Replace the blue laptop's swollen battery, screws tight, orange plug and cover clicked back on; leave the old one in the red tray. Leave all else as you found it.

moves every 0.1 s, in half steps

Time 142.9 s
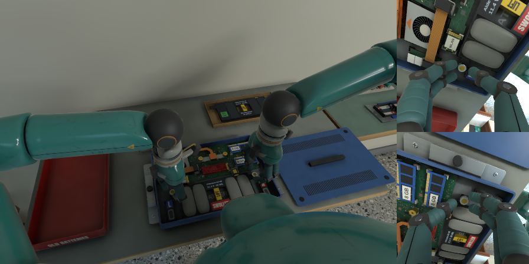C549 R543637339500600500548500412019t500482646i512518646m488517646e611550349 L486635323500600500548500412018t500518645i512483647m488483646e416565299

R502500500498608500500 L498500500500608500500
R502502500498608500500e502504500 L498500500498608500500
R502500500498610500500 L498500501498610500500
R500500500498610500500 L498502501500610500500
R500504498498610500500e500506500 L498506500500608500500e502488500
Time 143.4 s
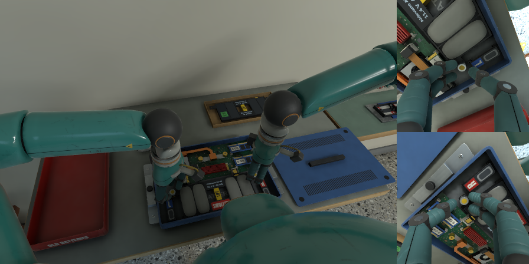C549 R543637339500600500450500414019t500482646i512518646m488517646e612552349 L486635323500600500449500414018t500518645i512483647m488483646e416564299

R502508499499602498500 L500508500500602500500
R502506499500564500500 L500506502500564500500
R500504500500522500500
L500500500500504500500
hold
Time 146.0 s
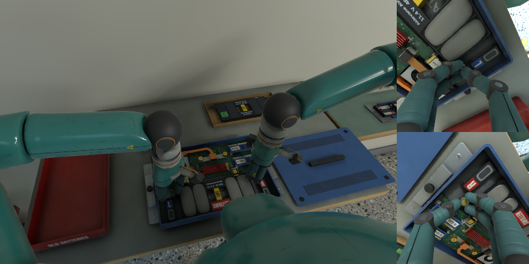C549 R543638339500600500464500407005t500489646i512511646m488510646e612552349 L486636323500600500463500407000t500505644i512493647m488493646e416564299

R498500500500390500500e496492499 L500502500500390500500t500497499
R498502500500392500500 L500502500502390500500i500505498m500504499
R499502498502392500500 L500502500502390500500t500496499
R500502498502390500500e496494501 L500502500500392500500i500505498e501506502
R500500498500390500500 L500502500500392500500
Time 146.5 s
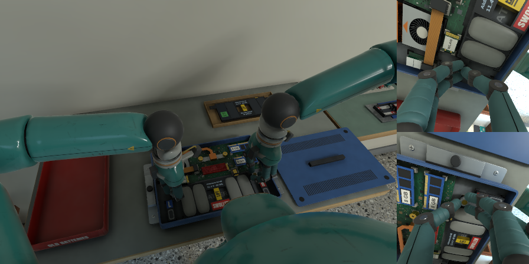C549 R542638339500600500561500421005t500489645i512511646m488509646e611550349 L486636323500600500560500420000t500505645i512493647m488493646e416566298

R500500498500390500500 L500502500500390500500
R500502498502390500500e496494499 L500502502500390500500
R500502498502392500500 L501502502500390500500
R502500499500392500500 L500502502500390500500
R502502499500390500500 L500502502500392500500
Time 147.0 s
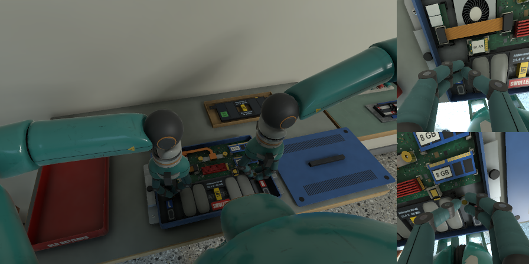C549 R542638338500600499599500511004t500489645i512511646m488509646e610549349 L486635324501600500599499511000t500506645i512493647m488494646e416570298

R502502500502390500500e496492499 L500502502500392502500
R502500500502390500500 L500502502500390502500
R502500500502392500500 L500502502502390500500e500508500
R502502500502392500500 L500502502502390500500
R502502500500392500500e498494500 L498502501500392500500
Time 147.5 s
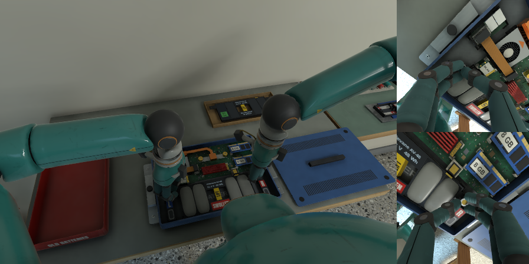C549 R543638338500600500542500591004t500489645i512511646m488509646e609548349 L486635324500600500542500591000t500505645i512493647m488494646e416573298

R501500502500390500500 L498502501500392500500
R501502502502390500500 L498502501500390500500
R501502502501390502500e500494500 L498502501500390500500
R501500502500390502500 L498502501500390500500
R500500502500390500500 L498502500500390500500e500510498
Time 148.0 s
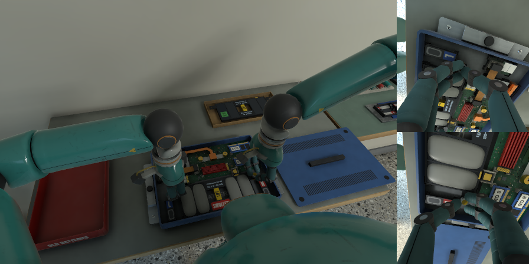C549 R543638338500600500444500583004t500489645i512511646m488509646e609546349 L486635324500600500444500583000t500505645i512493647m488493647e416577297

R499502504502390500500 L498502500500390500500
R500502502502390500500 L498502500500390500500
R500502502500392500500e498494500 L498502500500392500500
R498502501500398500500 L498502500500398500500
R498502501500436502500 L498502500500436500500
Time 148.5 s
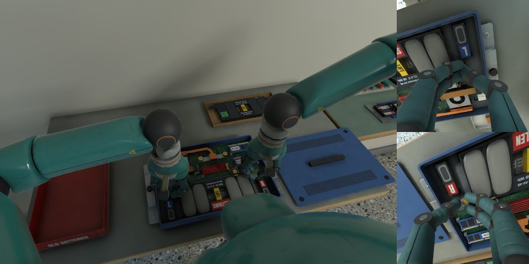C549 R544638338501600500400501501004t500489645i512511646m488509646e609545348 L486635324500600500400500502000t500505645i512493647m488493647e416580296

R498502500500476502500 L498502500500476500500
hold
hold
R498500500t500505498i500497499m500499500 Lm500503498
R498498500500508500500t500502500i500499500 L500500500500510502500t500500499i500501498m500500499
R498496500500546500500t500499500i500501500m500501500 L500498502500548502500t500508500i500495499m500494499
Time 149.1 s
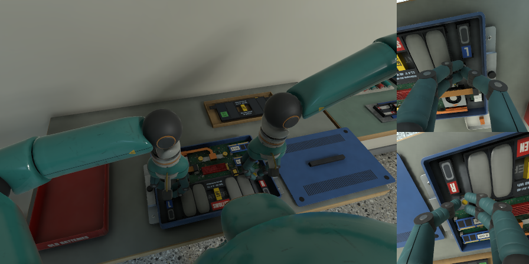C549 R544638338500600500400500498005t500488646i512511646m488510646e609545348 L486635324500600500400500499000t500505644i512493647m488493646e416581296

R497494497500586500500t500498500i500502500m500502500e498496500 L500494502500588500500t500513501i500490500m500490500
R499496498498604500500t500497500i500504500m500504500 L500494502500604498500i500490501m500490501
R499498498498608500500t500496500i500505500m500505500 L500498500500608500500t500507501
R500500500498608500500t500495499m500505500e498502501 L502500500500608500500i500497500
R498500500498608500500 L502500500500610500500e500480506
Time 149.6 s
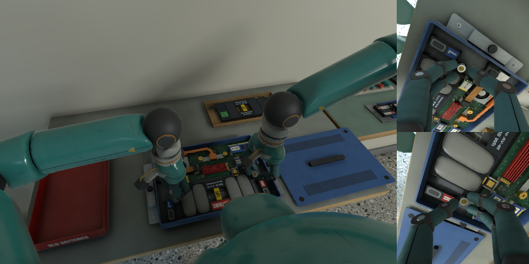C549 R543637338500600500438500579014t500484646i512516646m488514646e609545348 L486635324500600500439500579018t500518646i512482647m488483647e416577297

R498500500500608500500t500498500i500502501m500503501 L502500500498610500500
R498500500500608498500 L502498500500610500500
R498502500498608500500 L502502500500608500500
R498500500498608500500e500502500 L502500500500608500500
R500500502498608500500 L502500499498610500500
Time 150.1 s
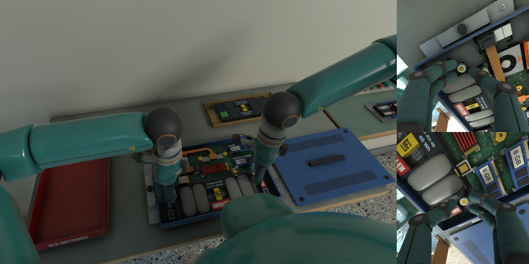C549 R543637338500600500535500594019t500482646i512518647m488517647e609547349 L486635324500600500537500593019t500518646i512482647m488483647e416573298

R500500502500608500500 L500500498500610500500
R500502500500608498500e498502501 L500502498500608500500
R498500501498608500500 L500500498500608500500
R498500501498608500500 L500500498500610500500
R500500502498610500500e500502500 L500500498500610500500
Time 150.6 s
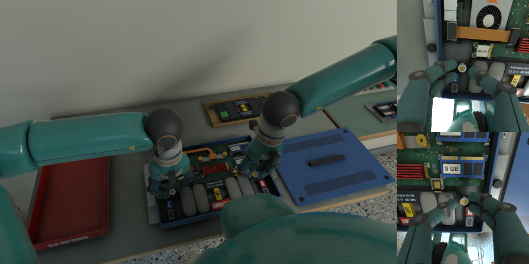C549 R542637338500600500598500520019t500482646i512518647m488517647e610548349 L486635324500600500599500516019t500518646i512482647m488483647e416570298

R501500502500608500500 L500500498500608500500
R501500502500608500500 L499500498498608500500e501484502
R500502500498608500500 L498500500498610500500
R502500500498608500500e500502500 L498500500500610500500
R502500500499608498500 L500500500500610500500
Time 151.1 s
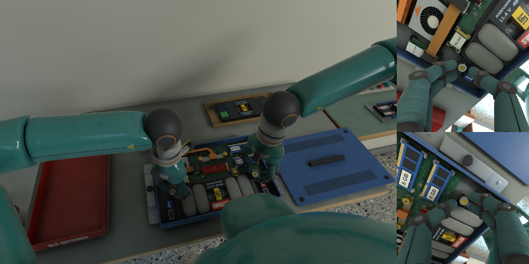C549 R543637339500600500568500427019t500482646i512518647m488517647e610548349 L486635323500600500565500424019t500518646i512482647m488483647e416567298

R502500500499608498500 L500500500500610500500
R502506500498608500500e502506500 L498500500500608500500
R501508502500602500500 L498500500500610500500
R500506500500564500500 L498500500500610500500
R498502500500522500500 L498502501500608500500e502486500
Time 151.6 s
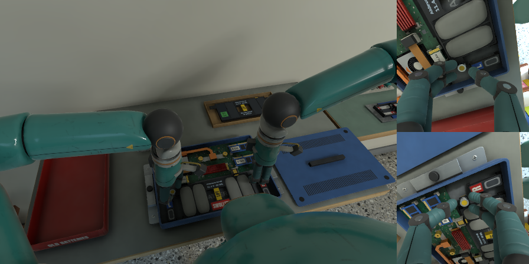C549 R543638339500600500487500401019t500482646i512517647m488517647e611550349 L486635323500600500468500405019t500518646i512482647m488483647e416565298

L498506501500608500500
L498508501500602500500
L500506500498564500500
L500502500500524502500
hold
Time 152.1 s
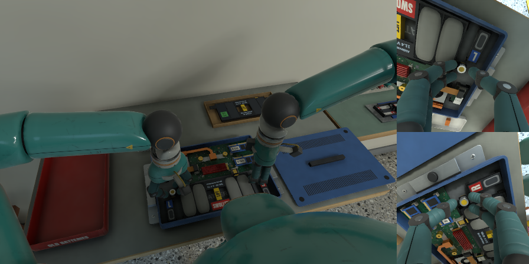C549 R543638339500600500486500401018t500482646i512517647m488517647e611550349 L486636324500600500415500448019t500518646i512482647m488483647e416563299

L500500500500500500500
hold
Ri500501500
Rt500504500i500495500m500495500 Lt500495500i500504500m500504500
Rt500505500 Li500505500m500505500
Rt500505500i500494500m500494500 Lt500495500i500505500m500505500
Rt500505500i500494500m500494500 Lt500495500i500505500m500505500
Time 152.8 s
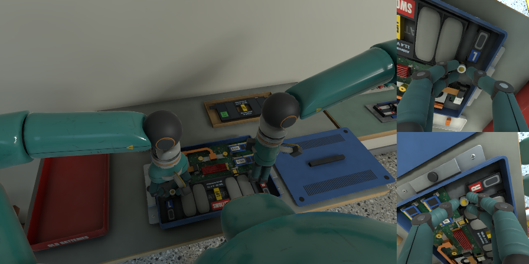C549 R543638339500600500486500401010t500486646i512513647m488513647e611550349 L486636324500600500415500448010t500514646i512486647m488487647e416563299

Rt500505500i500497500m500494500 Lt500495500i500505500m500505500
Rt500500499i500499500m500497500 Lt500495500i500505500m500505500
Rt500504498i500496498m500498498 Lt500499500i500506500m500505500
Rt500507497i500493497m500496497 Li500506500m500505500
Rt500506498i500495498m500497498 Lt500496498i500503499m500502499
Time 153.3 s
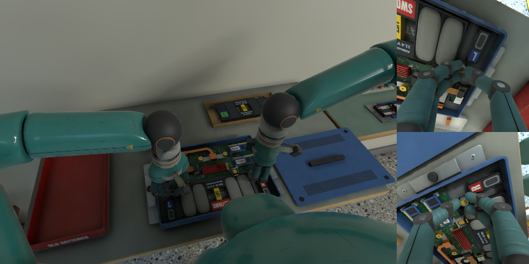C549 R543638339500600500486500401006t500488645i512511647m488510646e611550349 L486636324500600500415500448001t500511646i512492648m488493647e416563299

Lt500492497i500504497m500503498
hold
Lm500503498
Lt500495498i500505498m500504498
hold
R500500500500492500500 L500502500500492500500
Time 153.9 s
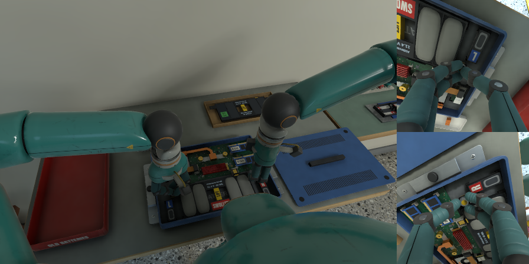C549 R543638339500600500487500401006t500488645i512511647m488510646e611550349 L486636324500600500415500447000t500505644i512492647m488493646e416563299

R500500500500456500500 L500502500500454500500
R500500500500414500500 L500502498500414500500
R498500500500396500500e496492501 L500502498500394500500
R498500500502394500500 L502502500500390500500
R499500498502392500500 L502502500502390500500
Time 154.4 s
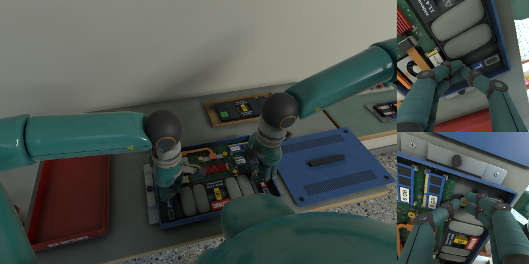C549 R542638339500600500564500423006t500488645i512511647m488510646e610549349 L486636323500600500482500402000t500505644i512492647m488493646e416566299

R500500498500390500500i500495498e496492499 L502502500502390500500e500506500
R500500498500390500500t500506498i500494498m500496499 L502502500500388500500
R500500498502392500500t500507497 L501502502500388500500
R500500498501392502500e498494500 L501502502502390500500
R500500500500392502500 L500502502502390500500
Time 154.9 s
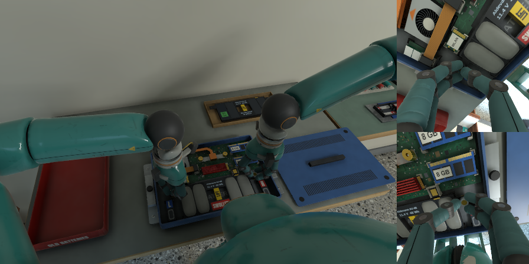C549 R542638338500600500599500514005t500488645i512511647m488509647e609548349 L487636323500600500575500434000t500505644i512492647m488493646e416568299

R500500500500392500500 L500502502500390500500
R500500500502392500500 L499502504500390500500e502508499
R502500500502392500500t500506498i500496498m500497499 L499502504502390500500
R502500500502392500500t500505498e498492500 L500502502502390500500
R502500500500392500500t500506498 L499502504500390500500
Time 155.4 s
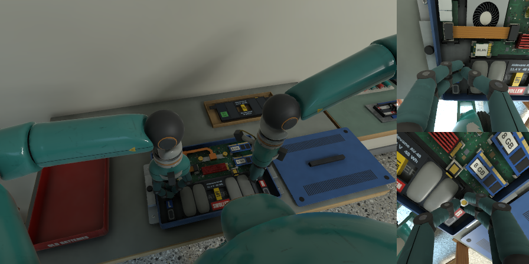C549 R543638338500600500540500592005t500488645i512511647m488509647e609547349 L487635324500600500595500531000t500505644i512492647m488493646e416571298

R500500500500390500500t500507497i500495498 L499502504500390500500
R500500500502392500500m500496498e499494498 L498502501500390502500
R502500500502392500500 L498502501500390500500
R501500502500392500500 L498502501500390500500
R500502502500392500500e500496500 L498502501500390500500e500510500
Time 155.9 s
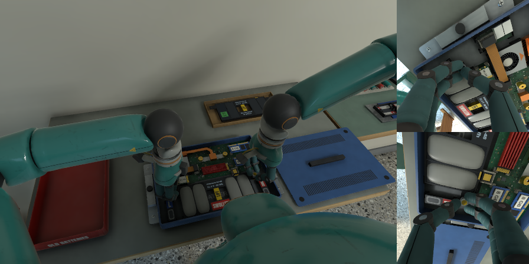C549 R543638338501600500443500582005t500488645i512511647m488509646e609546348 L486635324500600500523500597000t500505644i512492647m488493646e416575297

R500500502500392502500 L498502501500392500500
R500500502500392502500 L498502500500392500500
R500500502502392500500e498492500 L498502500500390502500
R500500502502400500500 L498502500500390500500
R500500500500436500500 L498502500502390500500
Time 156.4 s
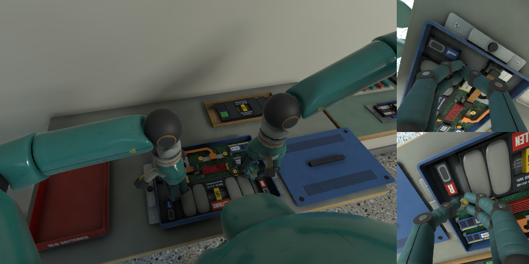C549 R543638338500600500400500501005t500488645i512511647m488509646e608544348 L486635324500600500428500570000t500505644i512492647m488493646e416579296

R500500500500478500500 L499502498500392500500
Rt500506498i500496499m500497499 L499502498500392500500
Rt500505498m500498499 L499502498500400500500e500512498
L500502498500436500500
L500502500500476500500
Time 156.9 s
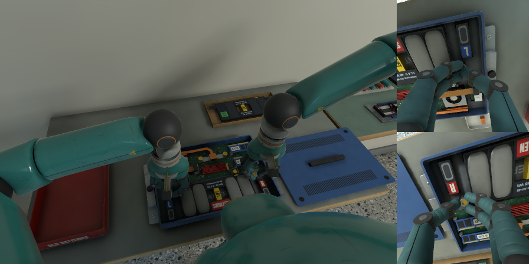C549 R543638338500600500400500497005t500488645i512511647m488510646e609545348 L485635324500600500400500497000t500505644i512492647m488493646e416582295

Rm500497499
hold
Li500504498
Lt500501500i500501499m500500499
L500500500500510500500t500508501i500495500m500494500
L500496500500548500500t500513501i500491500m500490500
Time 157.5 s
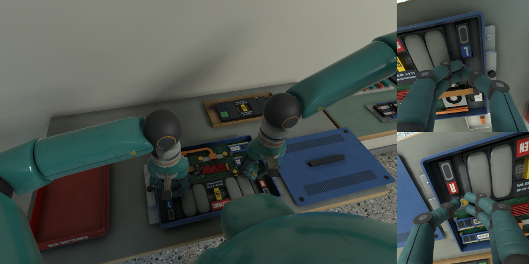C549 R543638338500600500400500497005t500488645i512511647m488510646e609545348 L485635324500600500400500504001t500509644i512490646m488491646e416582295

L500494500500588500500t500513502i500491501m500490501
L501496502500606500500
L501498502498610500500i500497500
L501500502498608500500t500501500
L500500500500608500500
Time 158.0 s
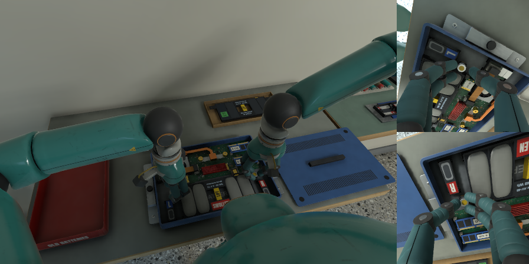C549 R543638338500600500400500497005t500488645i512511647m488510646e609544348 L486635324500600500448500585019t500519646i512483647m488483647e416578297

L500500500500610500500e499480504
L502500500500610500500
L502500500500610500500
L502500499500610500500
L502500499500610500500
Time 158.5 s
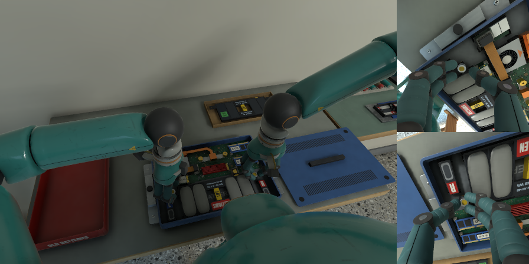C549 R543638338500600500400500497005t500488645i512511647m488510646e609544348 L486635324500600500547500588019t500519646i512482647m488483647e416574297

L502500499498608500500
L500500498498610500500
L500500500500610500500
L500500498500608500500e500482502
L500500498500610500500
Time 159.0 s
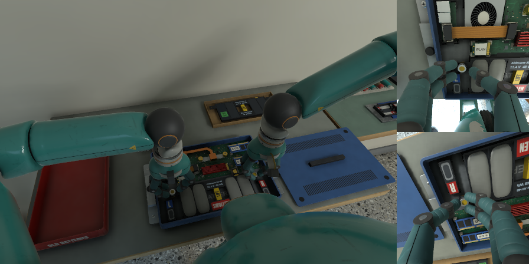C549 R543638338500600500400500497005t500488645i512511647m488510646e609544348 L487635324500600500600500506019t500519646i512482647m488483647e416571298

L500500498500610500500
L499500498500610500500
L499500498498608500500
L498500500498608500500
L498500500500610500500
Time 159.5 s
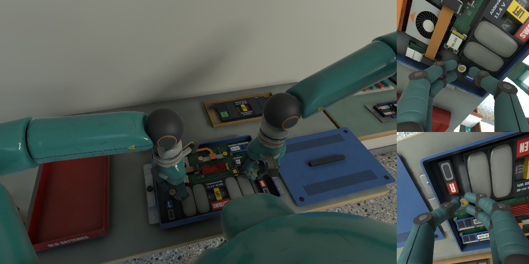C549 R543638338500600500400500497005t500488645i512511647m488510646e609544348 L486635323500600500557500418019t500519646i512482647m488483647e416568298

L498500500500610500500
L498500500500610500500e500484502
L498500500500610500500
L498500500500610500500
L498500501498608500500
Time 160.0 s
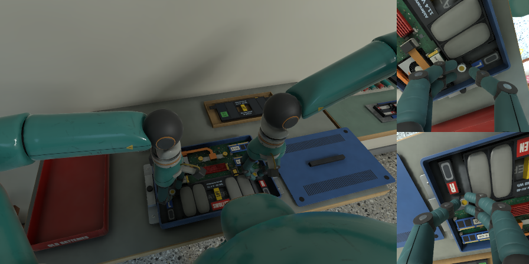C549 R543638338500600500400500497005t500488645i512511647m488510646e609544348 L486635323500600500458500409019t500519646i512482647m488483647e416565298

L498504501498610500500
L498508501500602500500
L500508502500562500500
L500504500500524500500
hold
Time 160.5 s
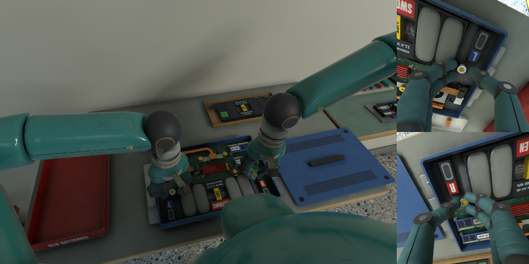C549 R543638338500600500400500497005t500488645i512511647m488510646e609544348 L486636324500600500414500448019t500519646i512482647m488483647e416565299

hold
hold
Lt500495500i500505500m500505500
hold
Lt500495500i500505500m500505500
Lt500495500i500505500m500505500
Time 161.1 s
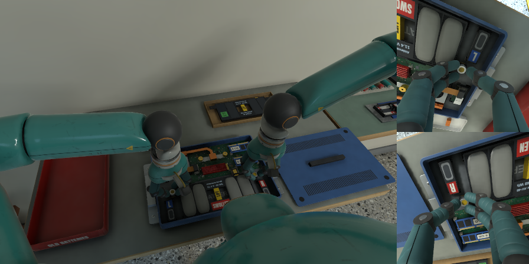C549 R543638338500600500400500497005t500488645i512511647m488510646e609544348 L486636323500600500415500448009t500514646i512487647m488487647e416565298

Lt500495500i500505500m500505500
Lt500495500i500505500m500505500
Lt500500499i500506500m500506500
Lt500500499i500506499m500500499
Lt500495498i500503498m500503498
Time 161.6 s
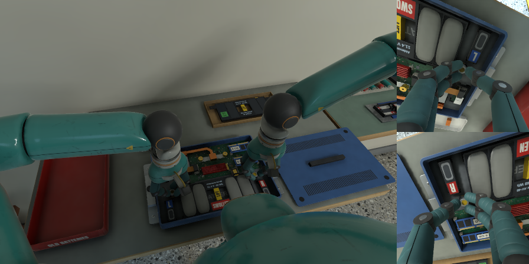C549 R543638338500600500400500497005t500488645i512511647m488510646e609544348 L486636324500600500415500448003t500512646i512492647m488491647e416565298

Lt500492498i500503498m500504498
Lt500493498
hold
Lt500495498
Lt500495498i500503498m500504498
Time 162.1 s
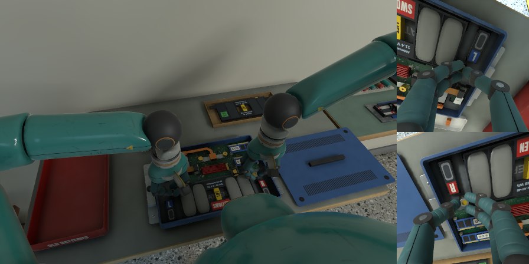C549 R543638338500600500400500497005t500488645i512511647m488510646e609545348 L486636323500600500415500448000t500508645i512493646m488492647e416565298

L500502500500474500500t500495498m500505498
L500502500500432500500
L500502498500402500500i500503499e500504500
L500502498500392500500
L502502499500388500500
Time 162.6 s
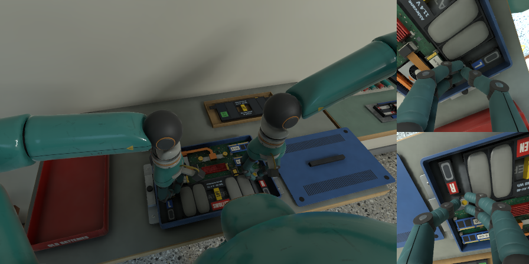C549 R543638338500600500400500497005t500488645i512511647m488510646e609545348 L486636323500600500472500404000t500505644i512493646m488493646e416566298

L502502500500388500500
L502502500500390500500
L502502500500390500500
L502502500502390500500
Rm500498500 L502502500502390500500e502508500
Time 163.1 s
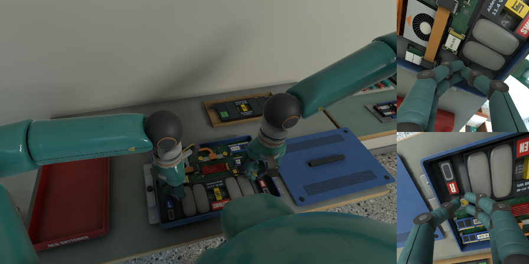C549 R543638338500600500400500497005t500488645i512511647m488510646e609545348 L486635323500600500568500427000t500505644i512493646m488493646e416569298

L502502500500390500500
L501502502500390500500
L501502502500390500500
L500502502500390500500
L500502502502390500500
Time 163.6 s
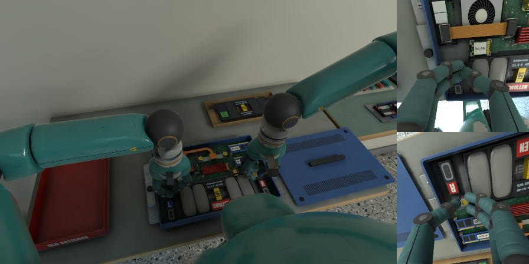C549 R543638338500600500400500497005t500488645i512511647m488510647e609544348 L486635324500600500598500521000t500505644i512493646m488493646e416573298

L500502502502392500500e500508498
L500502502500392500500
L500502502500390500500
L498502501500390500500
L498502501500392500500
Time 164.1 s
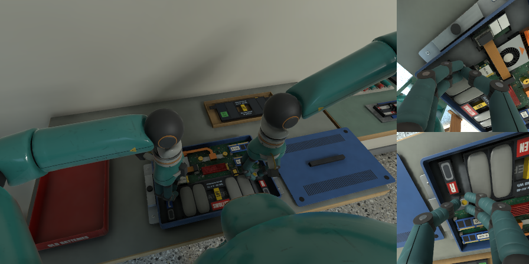C549 R543638338500600500400500497005t500488645i512511647m488510647e609544348 L486635324500600500532500595000t500505644i512493646m488493646e416576297

L498502501500392500500
L498502501502392500500
L498502500502390500500e500510498
L498502500500390500500
L498502500500390500500
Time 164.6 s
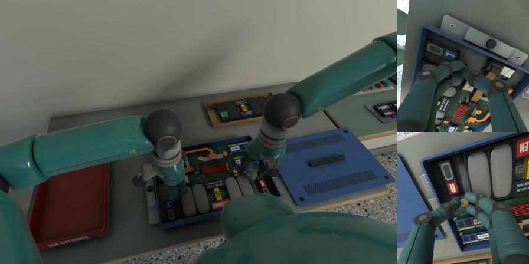C549 R543638338500600500400500497005t500488645i512511647m488510647e609544348 L486635324500600500436500577000t500505644i512493646m488493646e416579296

L498502500500390500500
L499502498500390500500
L499502498500392500500
L500502498500416500500
L500502500500460500500
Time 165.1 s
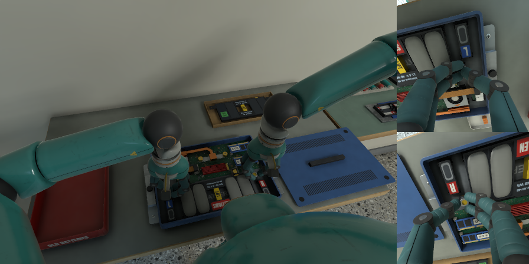C549 R543638338500600500400500497005t500488645i512511647m488510647e609544348 L486635324500600500400500499000t500505644i512493646m488493646e417584295

hold
hold
L500502500500500500500t500498499
L500500500500508500500t500502500i500500499m500500499
L500496500500546500500t500508501i500494500m500494500
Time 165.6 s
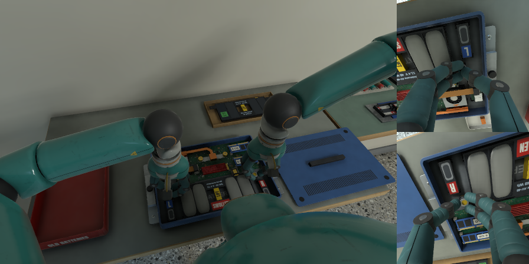C549 R543638338500600500400500497005t500488645i512511647m488510647e609544348 L486635324500600500400500504000t500506644i512493646m488493646e417585295

L500494502500586500500t500512502i500490501m500490501e497476505
L500494502500606500500t500511502m500490501
L502498500500608500500
L502500500498608500500t500503500
L502500500498608500500
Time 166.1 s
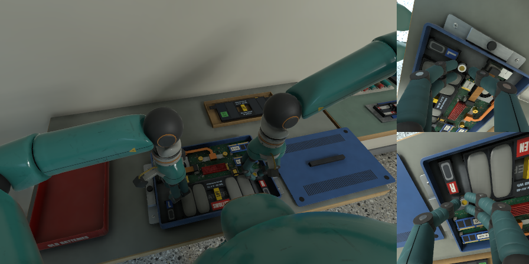C549 R543638338500600500400500497005t500488645i512511647m488510647e609544348 L486635324500600500447500585018t500518646i512483647m488483647e416580296

L500500502500608500500i500499500
L500500500500608500500
Rm500497498 L502500500500608500500
L502500500500608500500
L502500499500610500500e499480504
